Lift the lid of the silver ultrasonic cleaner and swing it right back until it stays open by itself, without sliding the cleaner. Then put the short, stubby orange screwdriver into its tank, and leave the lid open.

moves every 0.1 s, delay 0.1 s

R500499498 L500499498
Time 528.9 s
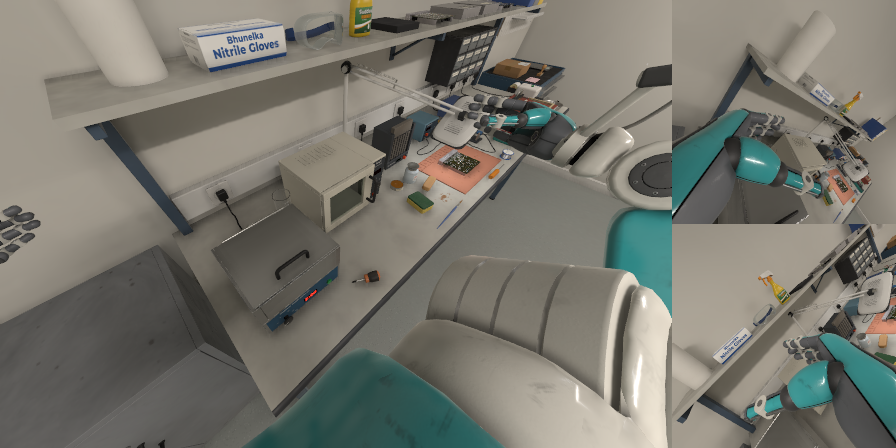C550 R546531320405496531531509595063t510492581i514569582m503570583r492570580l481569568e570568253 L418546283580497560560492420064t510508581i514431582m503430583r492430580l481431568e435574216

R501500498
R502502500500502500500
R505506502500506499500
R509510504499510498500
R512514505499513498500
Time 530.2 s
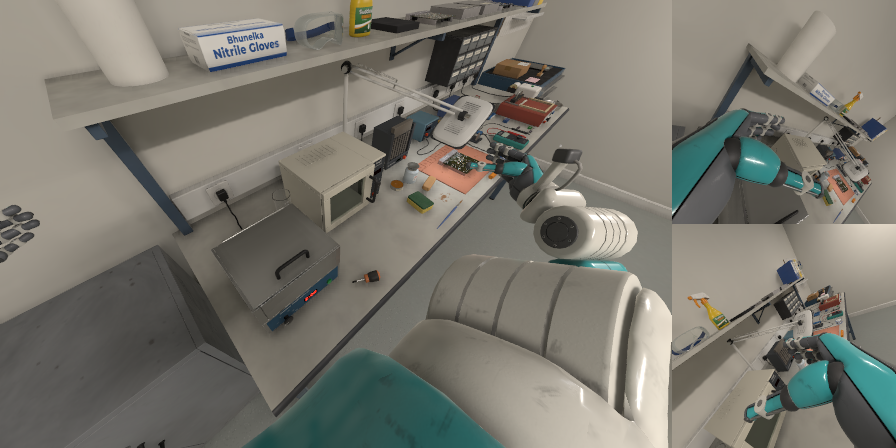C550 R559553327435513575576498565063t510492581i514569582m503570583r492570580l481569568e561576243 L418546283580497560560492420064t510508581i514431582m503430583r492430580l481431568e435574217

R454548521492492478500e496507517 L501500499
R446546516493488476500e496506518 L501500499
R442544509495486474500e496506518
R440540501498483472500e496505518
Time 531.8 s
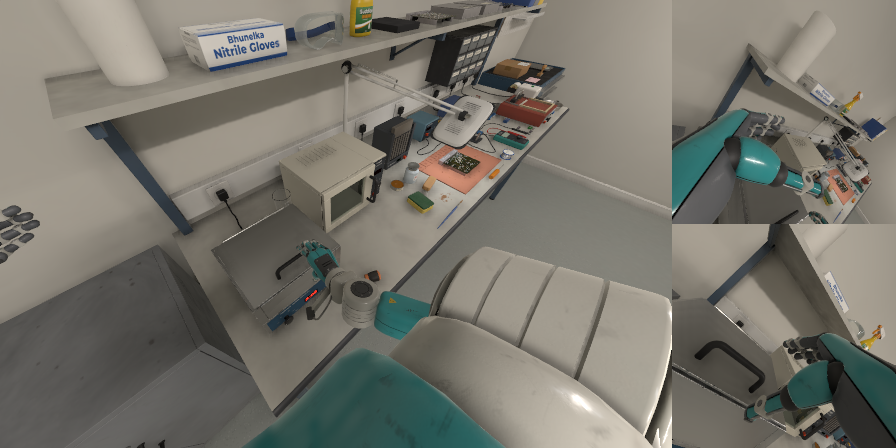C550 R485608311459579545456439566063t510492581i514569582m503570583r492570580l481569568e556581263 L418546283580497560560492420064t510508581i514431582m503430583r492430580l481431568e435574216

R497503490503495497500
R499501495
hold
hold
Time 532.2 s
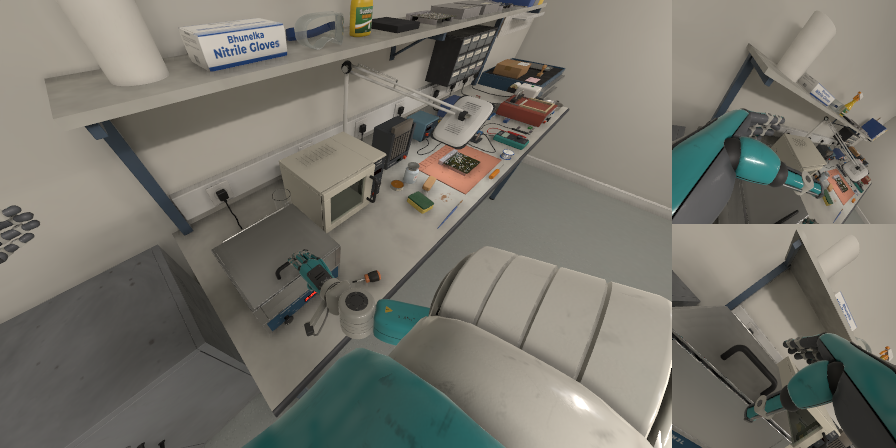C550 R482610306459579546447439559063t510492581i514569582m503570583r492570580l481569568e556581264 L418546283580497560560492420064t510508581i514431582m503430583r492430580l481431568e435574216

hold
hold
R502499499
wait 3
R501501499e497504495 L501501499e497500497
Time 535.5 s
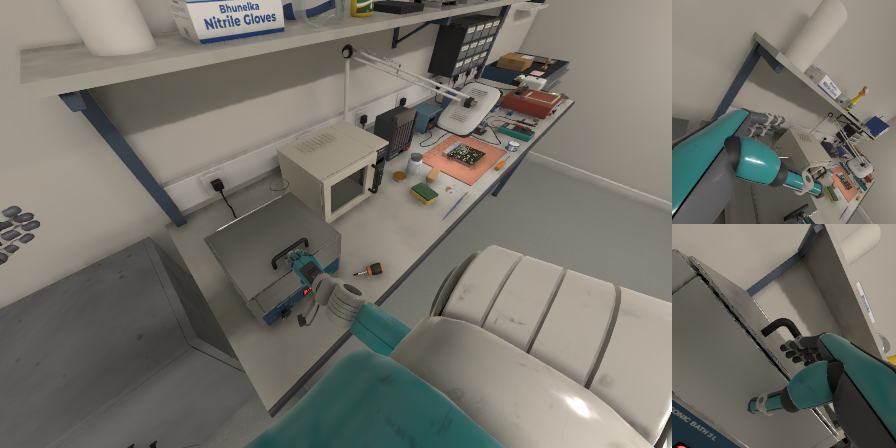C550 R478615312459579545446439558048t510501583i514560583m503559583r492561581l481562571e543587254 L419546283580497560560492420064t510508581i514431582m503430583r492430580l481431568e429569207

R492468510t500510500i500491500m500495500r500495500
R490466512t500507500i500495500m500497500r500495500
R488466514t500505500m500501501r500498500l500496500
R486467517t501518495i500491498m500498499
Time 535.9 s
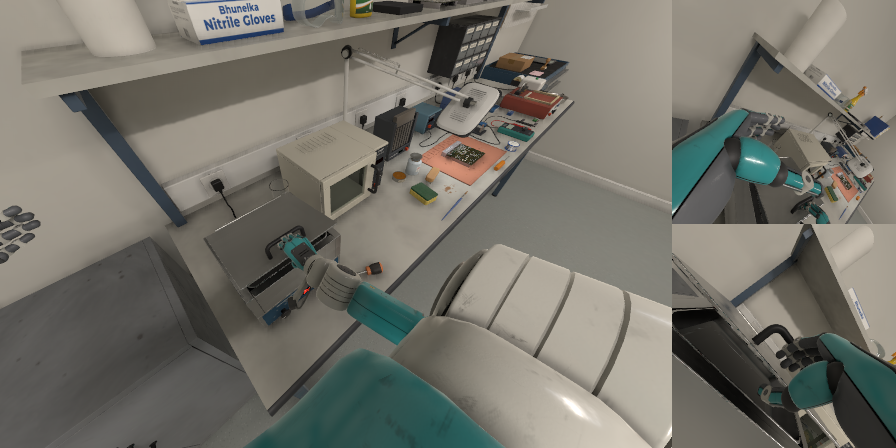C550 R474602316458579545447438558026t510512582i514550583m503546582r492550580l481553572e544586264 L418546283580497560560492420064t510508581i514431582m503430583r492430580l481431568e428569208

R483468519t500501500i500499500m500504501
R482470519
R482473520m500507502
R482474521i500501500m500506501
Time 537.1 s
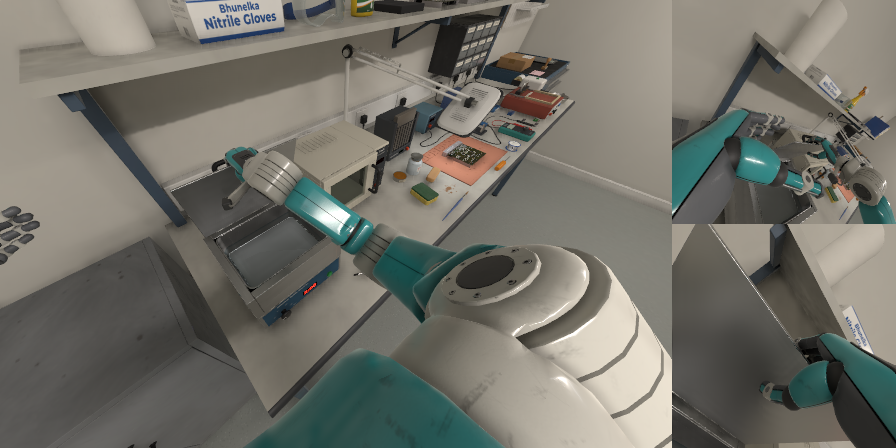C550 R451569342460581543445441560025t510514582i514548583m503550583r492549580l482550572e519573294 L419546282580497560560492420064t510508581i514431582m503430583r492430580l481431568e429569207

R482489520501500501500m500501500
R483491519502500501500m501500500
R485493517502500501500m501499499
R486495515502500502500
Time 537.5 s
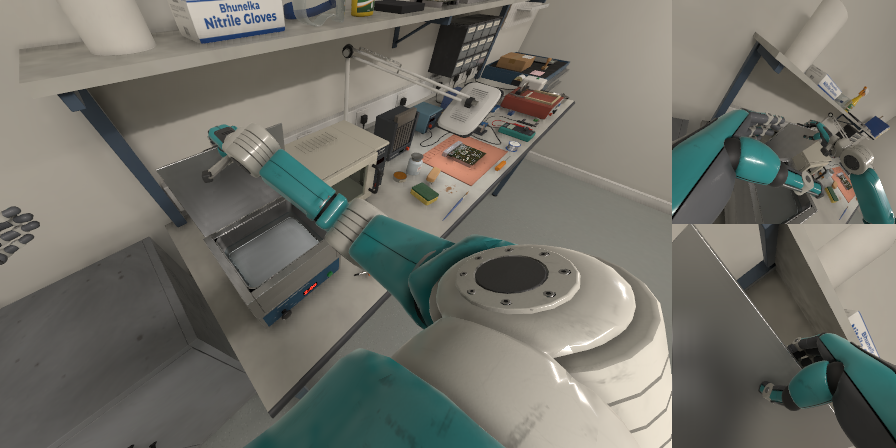C550 R442564351460580544445441559026t510513582i514548583m502550583r492549580l482550572e510564298 L419546282580497560560492420064t510508581i514431582m503430583r492430580l481431568e430569206

R488496513502500503500
R491497511503500503500
R494498508
R496499505
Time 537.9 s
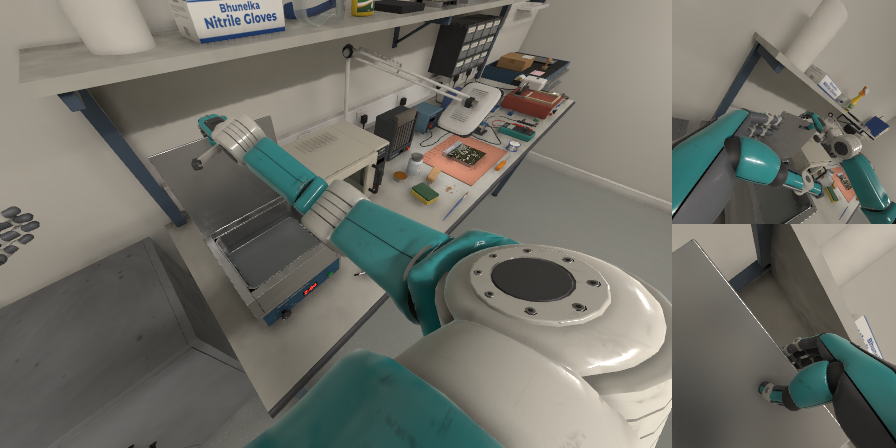C550 R436563357457578546447437557025t510513582i514548583m503549582r492549580l482550572e503557298 L419546282580497560560492420064t510508581i514431582m503430583r492430580l481431568e430569206

hold
hold
R503499498
R503499498
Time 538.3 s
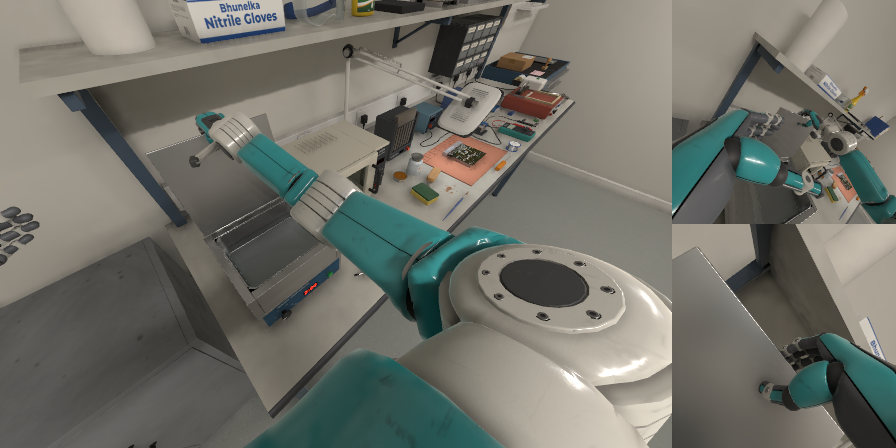C550 R434563359457577547448436557025t510513582i514548583m503549582r492549580l482550572e501554298 L419546282580497560560492420064t510508581i514431582m503430583r492430580l481431568e430569206

hold
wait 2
R503499497
R504499496
R505499496
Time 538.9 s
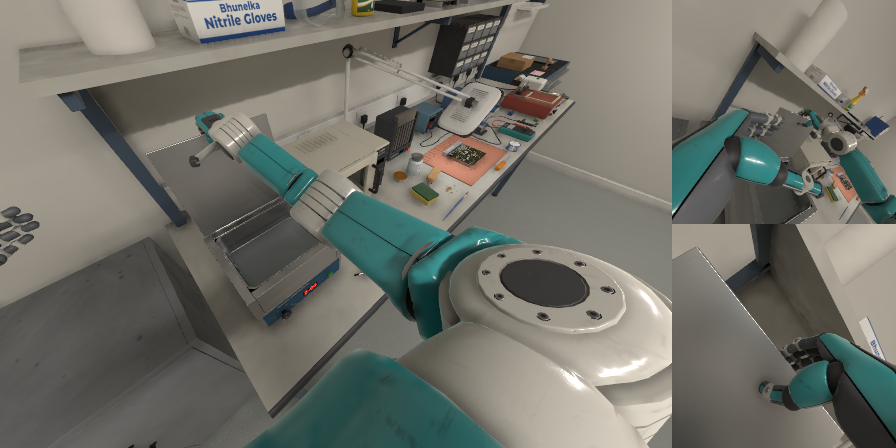C550 R434563359457577547448436557025t510513582i514548583m503549582r492549580l482550572e500554298 L419546282580497560560492420064t510508581i514431582m503430583r492430580l481431568e430569206

R504499497
hold
hold
R503492496t500492500i500509500m500508500r500508500l500508500
R505484495t500487500i500514500m500513500r500513500l501511499
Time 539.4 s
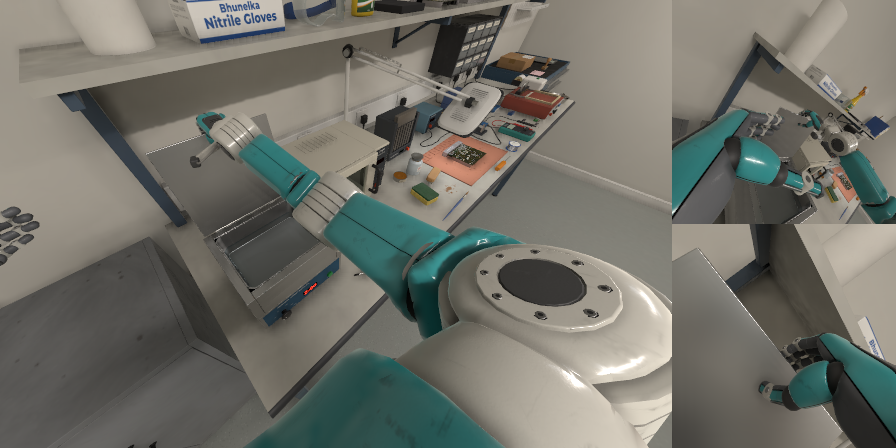C550 R435563359457577547448436557025t510513582i514548583m503549582r492549580l482550572e501555298 L419546282580497560560492420064t510508581i514431582m503430583r492430580l481431568e430569206

R511481489
R519483482
R530496477500503499500l500503499
R539511476499505497500
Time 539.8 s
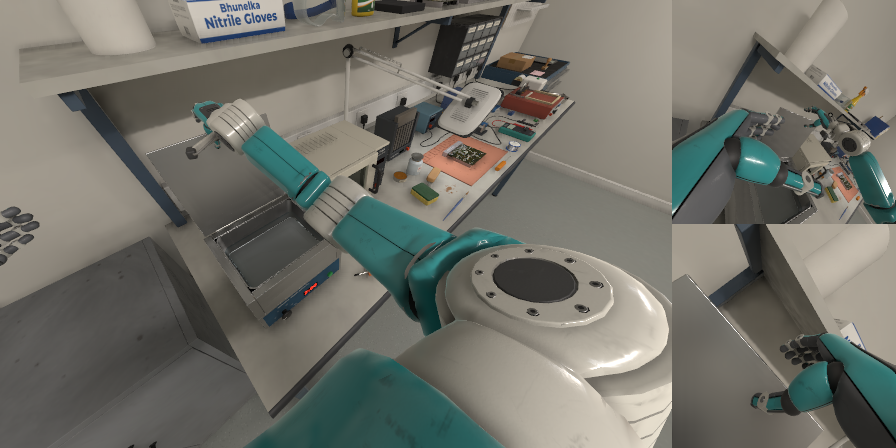C550 R439556355457577547448436557050t510501582i514561583m503561582r492561580l482561571e506558299 L419546282580497560560492420064t510508581i514431582m503430583r492430580l481431568e430569206

R542524480498507496500
R541531486498509495500
R540534489498509494500
R540534489497509493500
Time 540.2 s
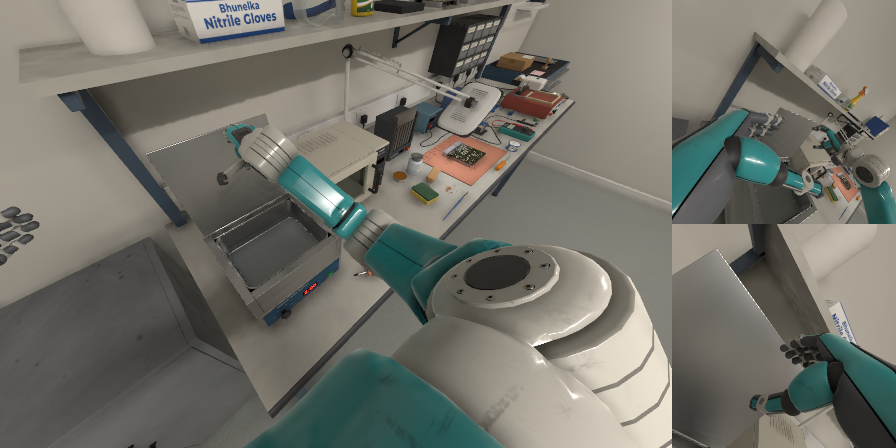C550 R455565347466580549450441563052t510500582i514562583m503561582r492562580l482563571e519571296 L419546282580497560560492420064t510508581i514431582m503430583r492430580l481431568e429569206

R540534489497509493500e530514487
R540534489497509494500e530511485
R541535489497510494500e528510482
R540535489498510494500
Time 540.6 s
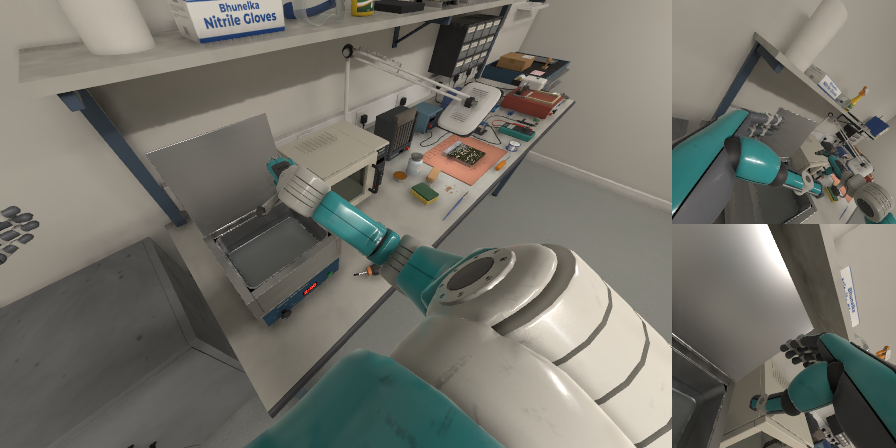C550 R472580343481585549454448572052t510500582i514562583m503561582r492562580l482563570e533577289 L419546282580497560560492420064t510508581i514431582m503430583r492430580l481431568e429569206

R540534489498509494500
R540534489497509494500
R540535489497509493500
R540535489497509493500
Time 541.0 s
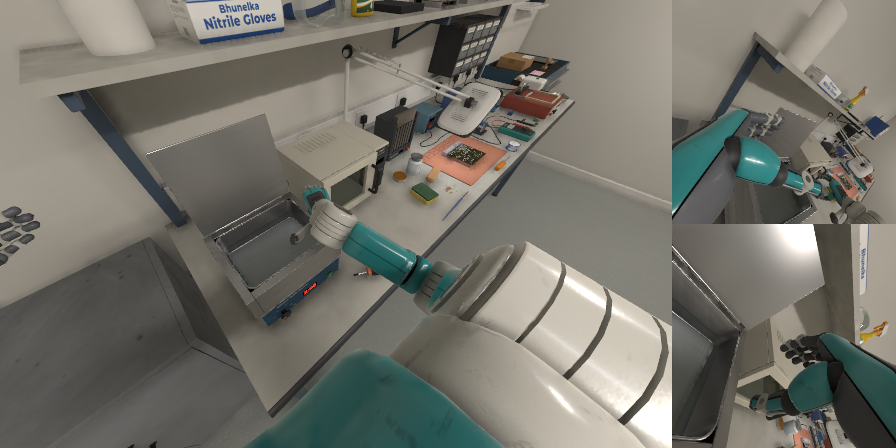C550 R489595339495588548460455580052t510500582i514562583m503561582r492562580l482563570e544581280 L419546283580497560560492420064t510508581i514431582m503430583r492430580l481431568e429569207

R540534489498510494500
R539534489498510494500
R539535489497509494500
R540535490497509494500e509499485
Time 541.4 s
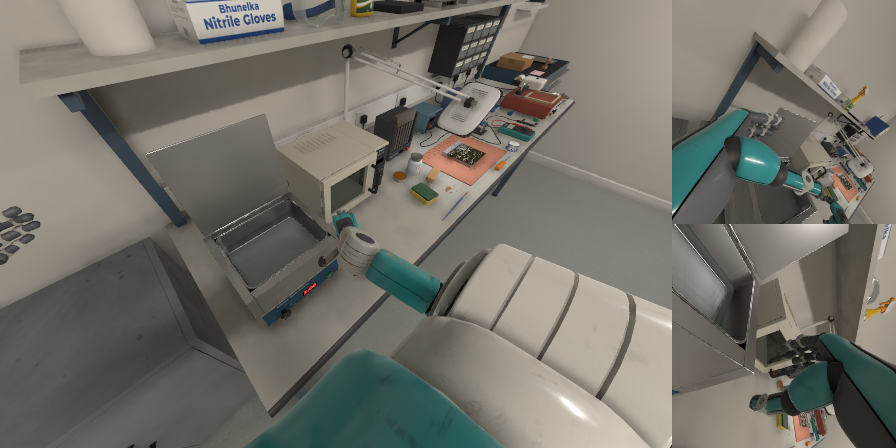C550 R504608335508589545467460586052t510500582i514562583m503561582r492562580l482563570e552582270 L419546283580497560560492420064t510508581i514431582m503430583r492430580l481431568e429569207

R539533490498509494500e506500488
R535530491498509494500
R527523493498507496500
R518515495499504497500
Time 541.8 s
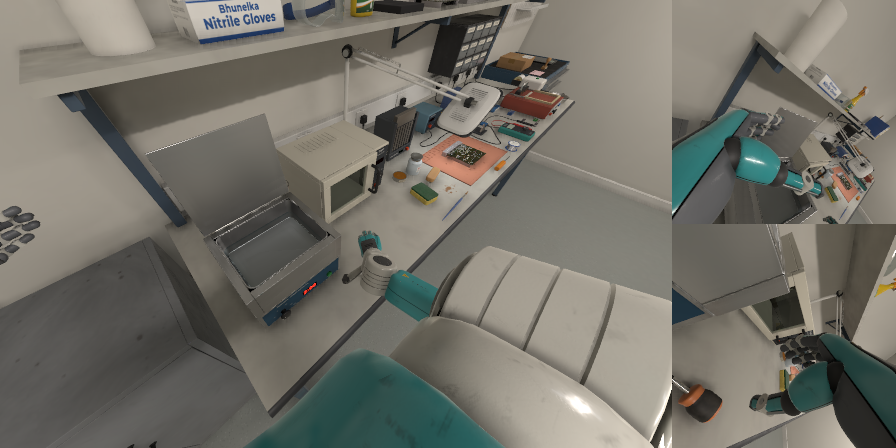C550 R523625331523589538477467591052t510500582i514562583m503561582r492562580l482563570e555582263 L419546283580497560560492420064t510508581i514431582m503430583r492430580l481431568e429569207

R508507497
hold
R501499499
hold
R501500499 L501500498
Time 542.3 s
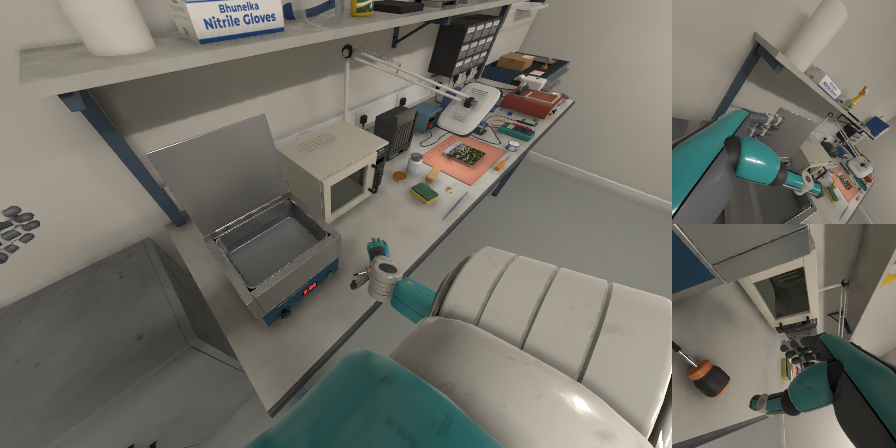C550 R528629329527589537479468593052t510500582i514562583m503561582r492562580l482563570e555582262 L419546283580497560560492420064t510508581i514431582m503430583r492430580l481431568e429569207

R500505499e489512491 L501505498e498503499
R500512499e479525482 L501512499e497509497
R500517499e475530481 L500517499e496514497
R500516499500500500500e476528484 L500516498e497514498
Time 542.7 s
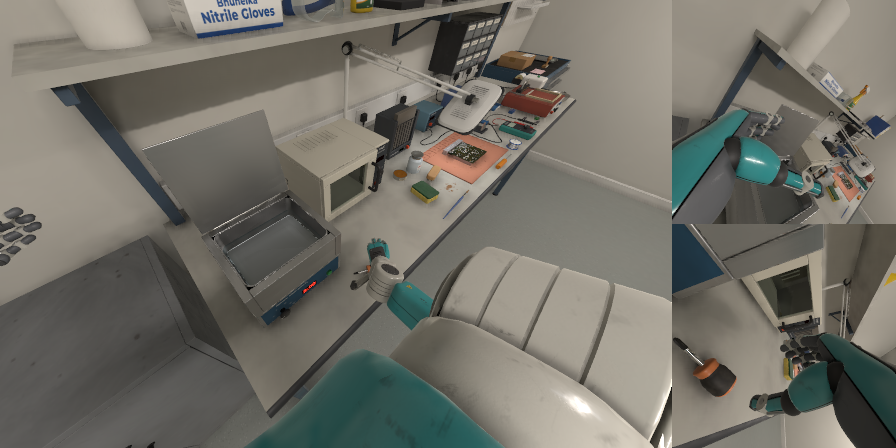C550 R528629329527589537479468593052t510500582i514562583m503561582r492562580l482563570e550583258 L419546283580497560560492420064t510508581i514431582m503430583r492430580l481431568e428567206

R501510499e477519487 L501510498e498509499
R501503499e482509492 Le499502500
hold
hold
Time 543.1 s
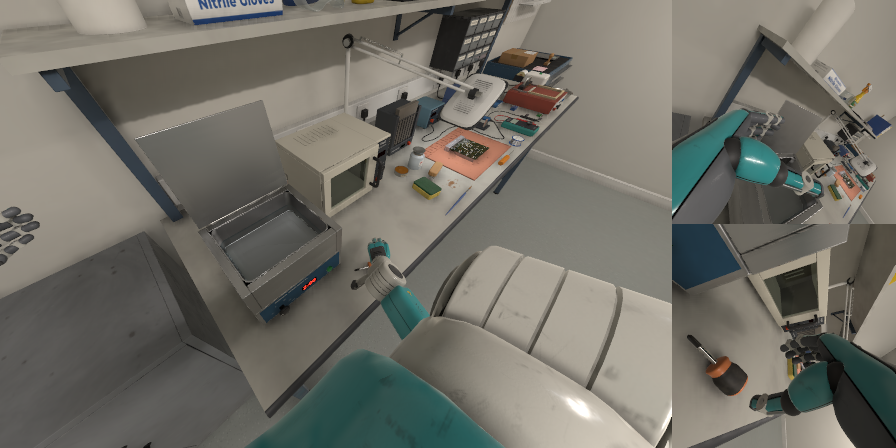C550 R528629329527589536479468593052t510500582i514562583m503561582r492562580l482563570e542588252 L419546282580497560560492420064t510508581i514431582m503430583r492430580l481431568e428567205

hold
hold
R502506501500499500500
R503513503500497500500e504500510
R505523506500495500500e503500515
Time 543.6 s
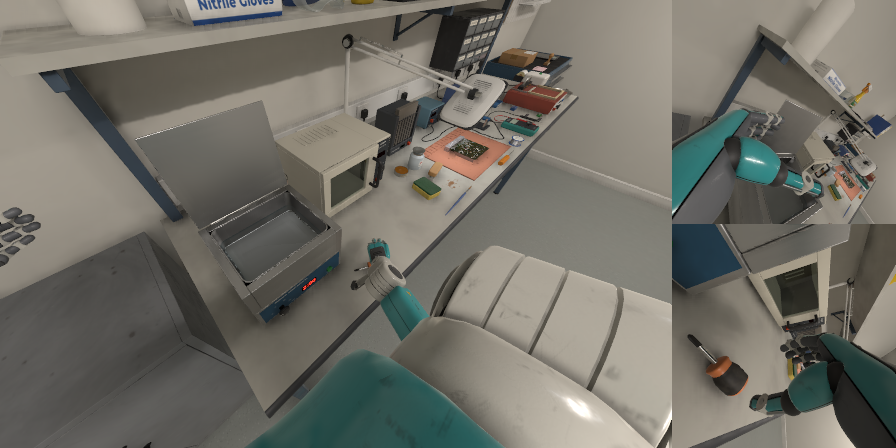C550 R528629329527589537479468593052t510500582i514562583m503561582r492562580l482563570e541588252 L419546282580497560560492420064t510508581i514431582m503430583r492430580l481431568e428567205

R508530508499494500500e494502518
R507528507499495500500e486503517
R505523506500496500500
R505517505
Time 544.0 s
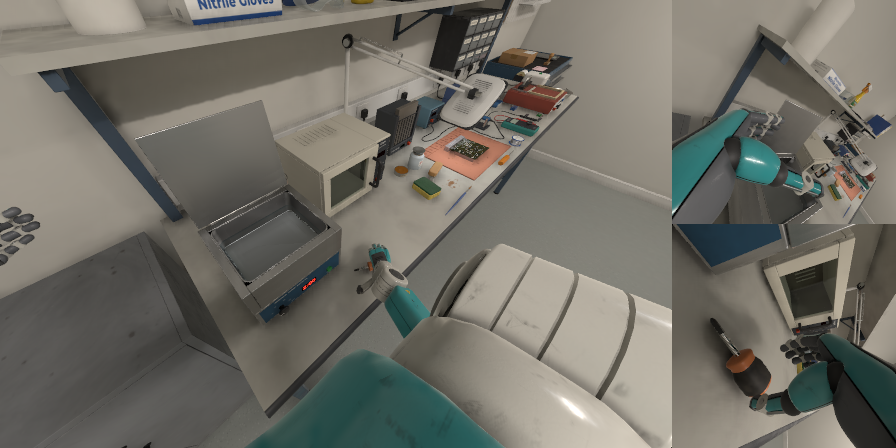C550 R530641333524589538472469591052t510500582i514562583m503561582r492562580l482563570e539588259 L419546282580497560560492420064t510508581i514431582m503430583r492430580l481431568e428567205

R503513502
R500507499500500501500
L501499499
hold
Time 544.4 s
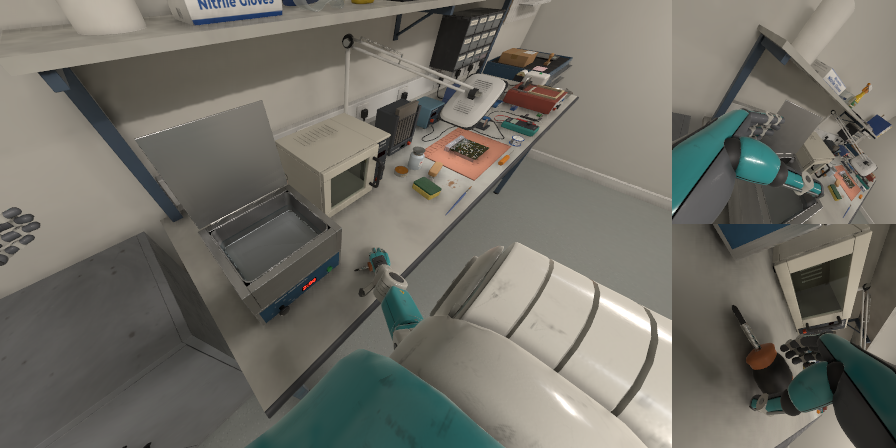C550 R531647334523589538470469590052t510500582i514562583m503561582r492562580l482563570e532589262 L419546282580497560560492420064t510508581i514431582m503430583r492430580l481431568e428567205

hold
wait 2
R500500500
R500499502
R500499501
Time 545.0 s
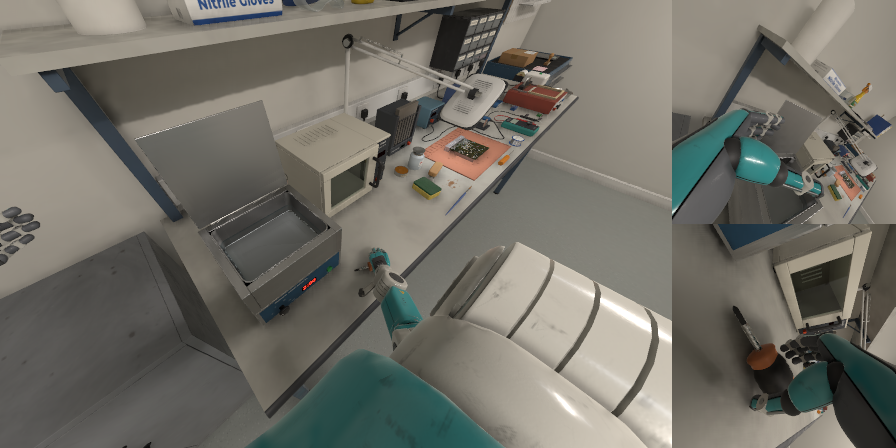C550 R531647334523589539470469590052t510500582i514562583m503561582r492562580l482563570e532589263 L419546282580497560560492420064t510508581i514431582m503430583r492430580l481431568e428567205

hold
hold
hold
Rt500505500i500495500m500495500r500496500l500496502
hold
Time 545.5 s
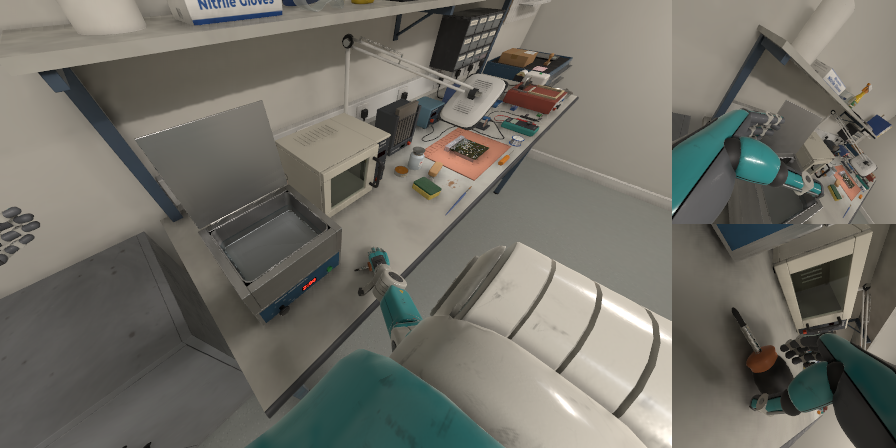C550 R531647335523589539470469590051t510500582i514562583m503561582r492562580l482563571e532589263 L419546282580497560560492420064t510508581i514431582m503430583r492430580l481431568e428567205

Rt500505500i500495500m500495500r500495500l500496501
Rt500505500i500495500m500495500r500495500l500494500
Rt500505500i500495500m500495500r500495500l500495500
Ri500495500m500495500r500495500l500495500
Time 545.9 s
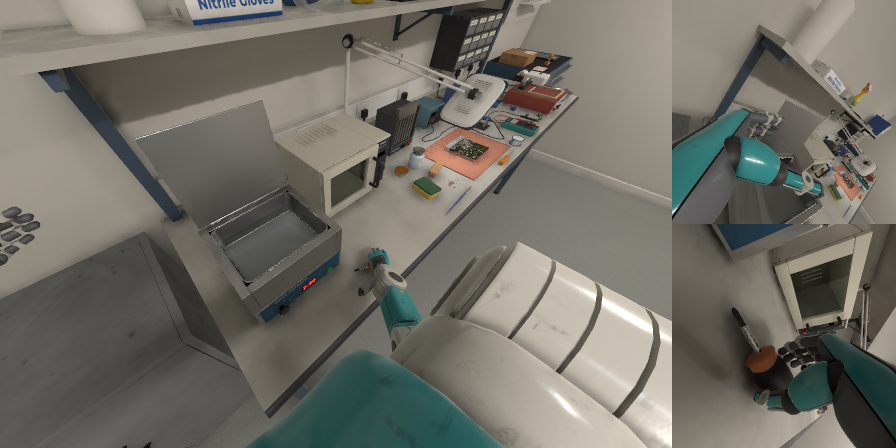C550 R531647335523589539470469590038t510506582i514555583m503555582r492556580l482556572e532589263 L419546282580497560560492420064t510508581i514431582m503430583r492430580l481431568e428567205

Rt500504500i500495500m500495500r500495500l500495500
Rt500504500i500495500m500495500r500495500l500495500
Rt500499500i500495500m499500500r500495500l500495500
Rt500501500i500499500m499500500r500494500l500496500
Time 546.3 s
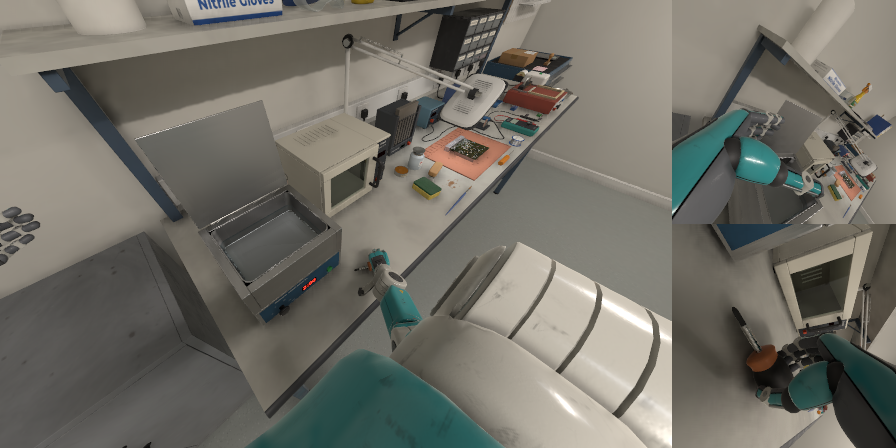C550 R531647335523589539470469590031t510509582i514550583m503550583r492550580l482550572e532589263 L419546282580497560560492420064t510508581i514431582m503430583r492430580l481431568e428567205

Rt500511498i500496499m500498499l500497500
Rt501522495i500492498m500495499r500498499
Rt502527492i500487496m501493498r500495499
Rt502525493r500494498
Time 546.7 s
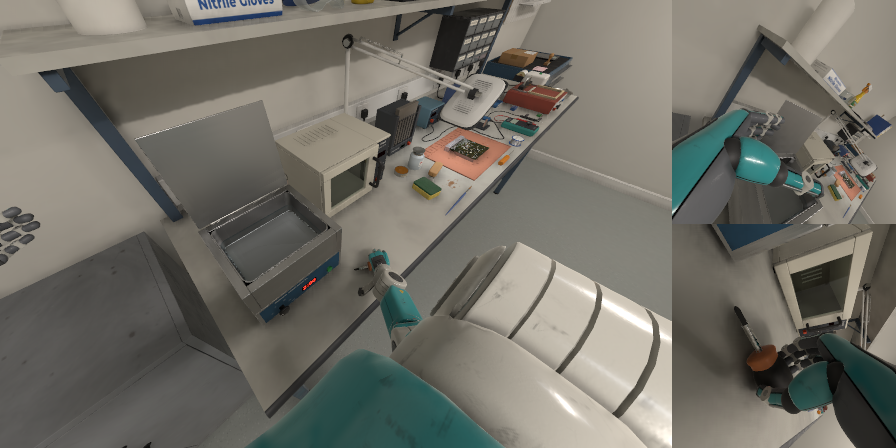C550 R531647335523589539470469590030t510510582i514549583m502550582r492547581l482546572e532589263 L419546282580497560560492420064t510508581i514431582m503430583r492430580l481431568e428567205

R501496500t501525493i499485496m500491498r500495499l500498500
R501491499r501495499
R500485497t501526492m500492498
R498478495m501493498
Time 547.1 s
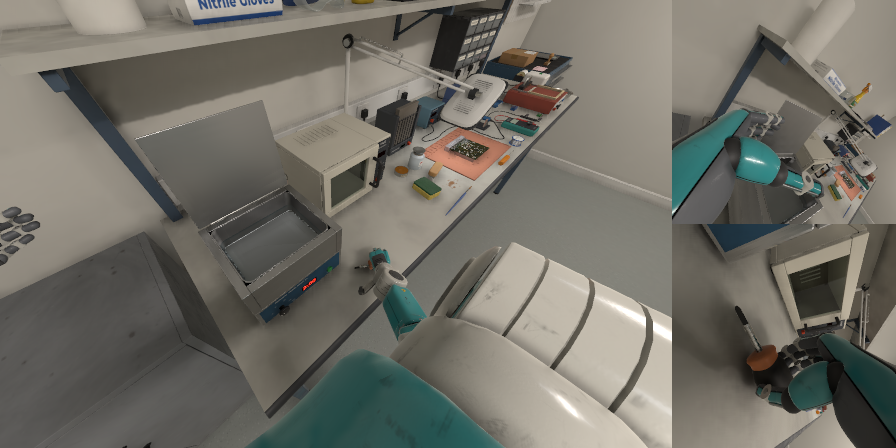C550 R531644335523589539470469590028t511510582i513548582m502548582r492546580l482545572e535589262 L419546282580497560560492420064t510508581i514431582m503430583r492430580l481431568e428567205

R497477493
R497482494
R498489497
hold
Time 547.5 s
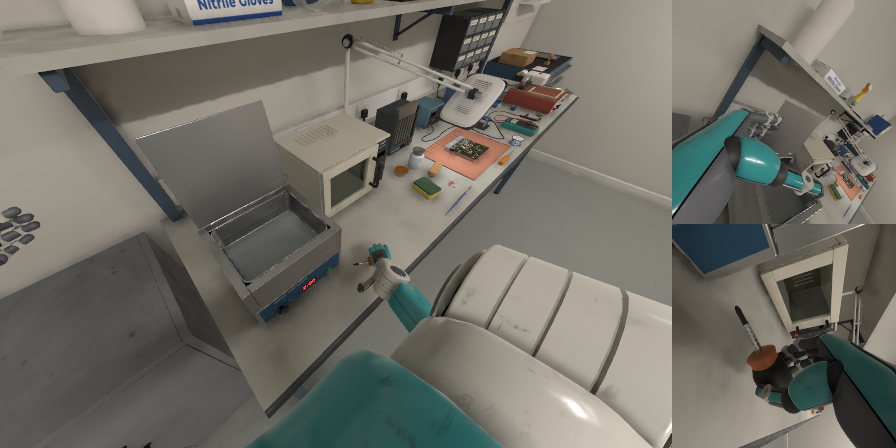C550 R529636333523589538470469590028t511510582i513548582m503548582r492546580l482544572e544587258 L419546282580497560560492420064t510508581i514431582m503430583r492430580l481431568e428567205

hold
R501499499500500500500t500526491
hold
hold
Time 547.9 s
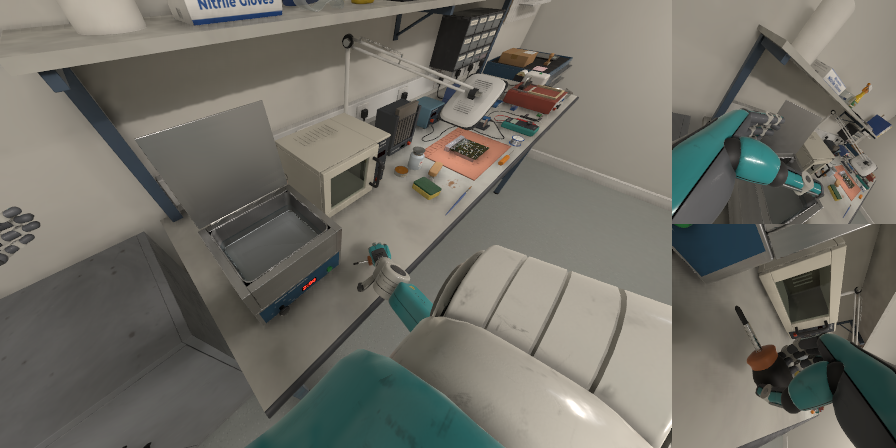C550 R529636332523589538470469590028t511510582i513548583m503549582r492546580l482544572e545587258 L419546282580497560560492420064t510508581i514431582m503430583r492430580l481431568e428567205

R499491500
R497481500
R495467500499499499500e521491506
R493454501499498499500t499526492
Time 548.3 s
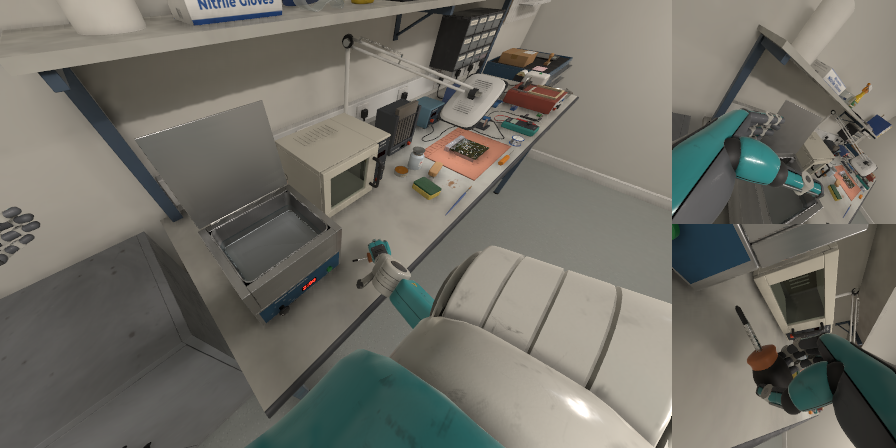C550 R529630333523589538470469590028t511510582i513548583m503549582r492546580l482544572e548586258 L419546282580497560560492420064t510508581i514431582m503430583r492430580l481431568e428567205

R490448501498498500500
R488446501498498500500
R484446501498497499500
R477450502498496498500
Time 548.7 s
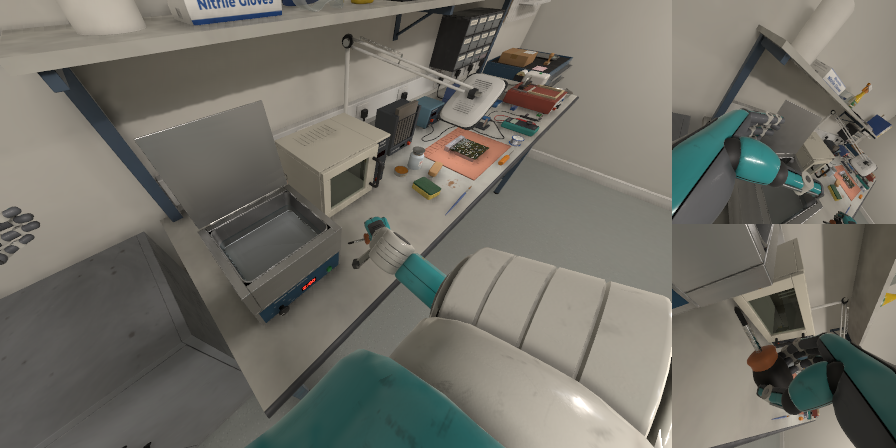C550 R523608334523590536467472590028t510510582i513548583m503549583r492547581l482544572e556581263 L419546283580497560560492420064t510508581i514431582m503430583r492430580l481431568e427567205

R465462504497494498500
R455475506496493498500
R449487507495493497500
R446496508494492497500
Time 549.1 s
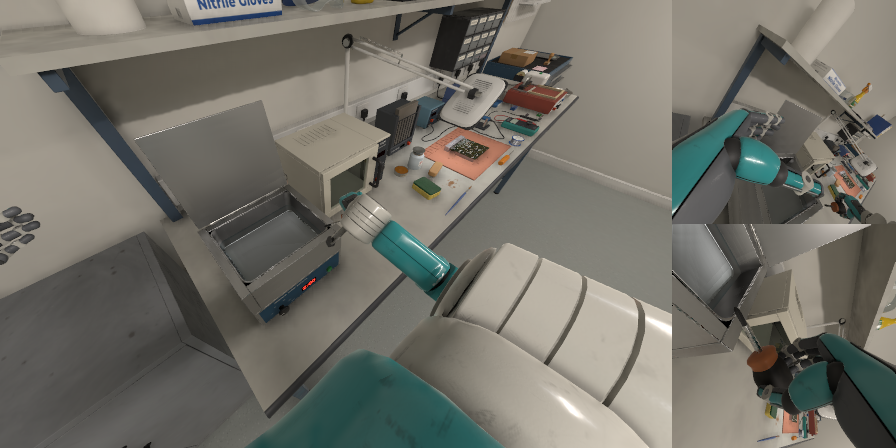C550 R510595335523591534459477588028t510510582i513548583m503549583r492547581l482544572e551580275 L419546283580497560560492420064t510508581i514431582m503430583r492430580l481431568e427567205

R445499507494492498500
R445498507495492498500
R445498507495491497500
R446500507495491497500
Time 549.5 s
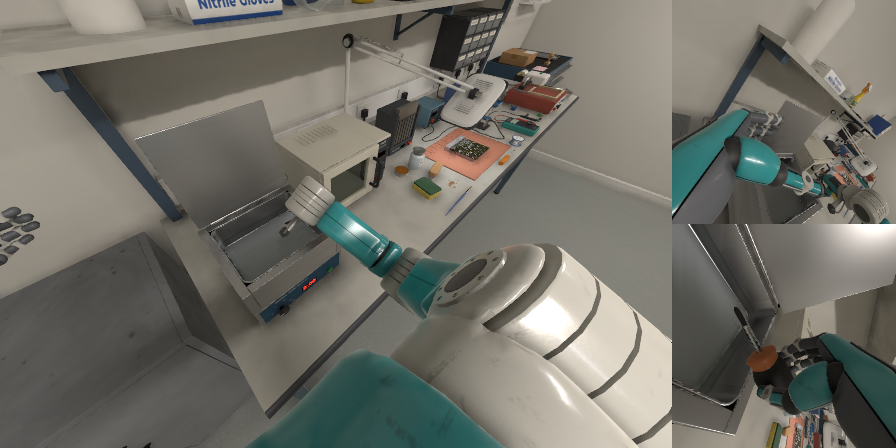C550 R487594339523593529449487585028t510510582i513548583m503549583r492547581l482544572e532580286 L419546282580497560560492420064t510508581i514431582m503430583r492430580l481431568e428567204

R452510506496493498500
R462521505497495499500
R478532502498497500500
R492540500499498500500
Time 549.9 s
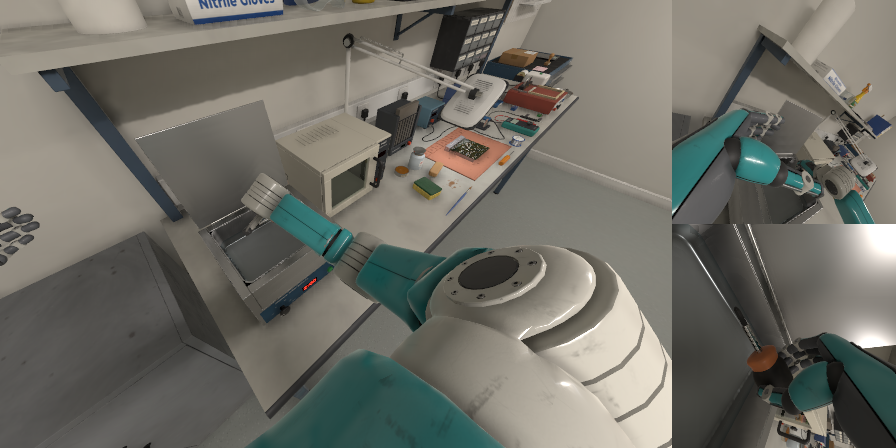C550 R465601342524594525439495579028t510510582i513548583m503549583r492547581l482544572e514575290 L419546282580497560560492420064t510508581i514431582m503430583r492430580l481431568e428567204

R500543499
R502540499
R502530499
R502520499
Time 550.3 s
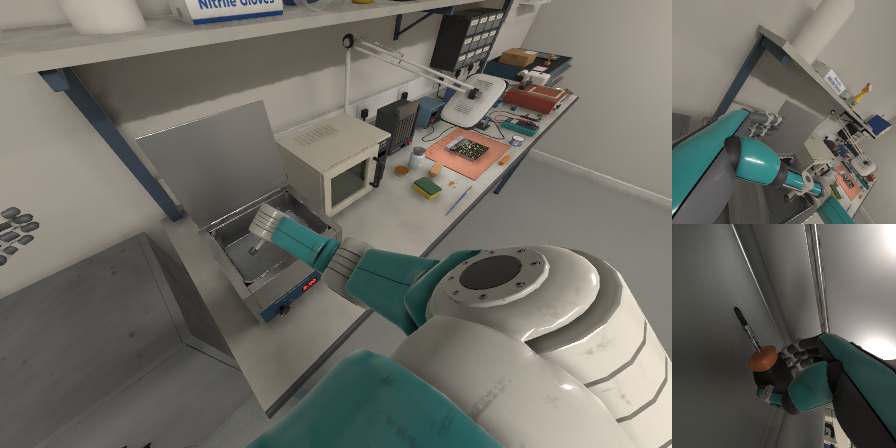C550 R463618342524594525438495578028t510510582i513548583m503549583r492547581l482544572e509575288 L419546282580497560560492420064t510508581i514431582m503430583r492430580l481431568e428567204

R502513499t503528491i500485496m500491498r500496499l500498500
R502510498
R502505498
hold
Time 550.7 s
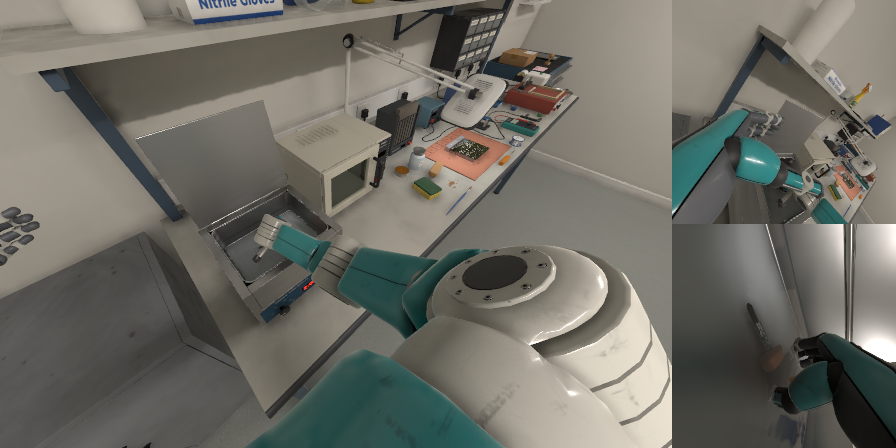C550 R463624342524594525438495578028t511510582i514548583m502548583r492546580l482543572e506573287 L419546282580497560560492420064t510508581i514431582m503430583r492430580l481431568e428567204

hold
hold
hold
Rt501521495i500491498m500496499r500501500l500503501
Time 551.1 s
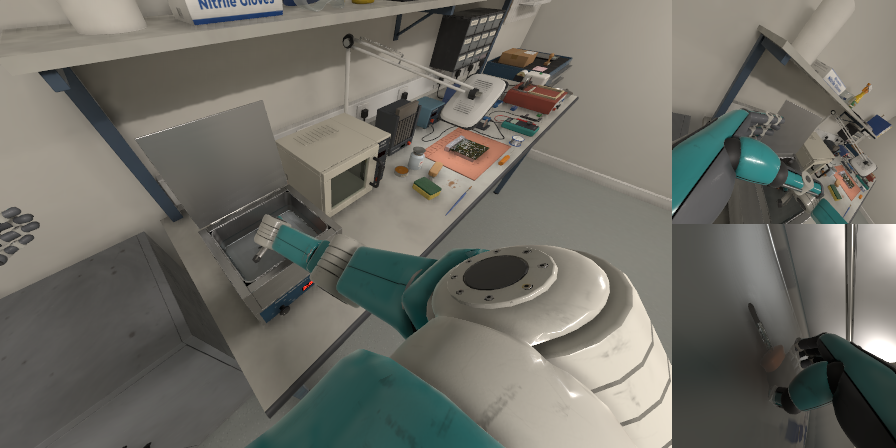C550 R463624343524594525438495578028t511510582i514548583m502548583r492546580l482542572e505573287 L419546282580497560560492420064t510508581i514431582m503430583r492430580l481431568e428567205

Rt500505500i500503500m500505500r500507500l499511501
Rt499493500i500511500m500511500r500510500l500516500
Rt499491500i500512500m500511500r500512500l499514499
Rt500490500i500510500l501508498
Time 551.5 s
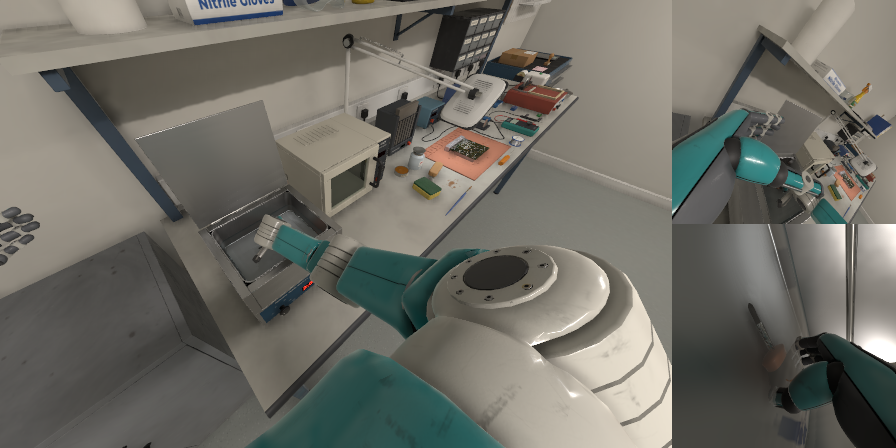C550 R463624342524594525438495578037t510508582i514554583m502556583r491554581l481555573e505573287 L419546282580497560560492420064t510508581i514431582m503430583r492430580l481431568e428567205

Rt500495500i500504500m500503500l501504499
Rt500499500i500500499
R503497498i500499500m500499500
R503492498
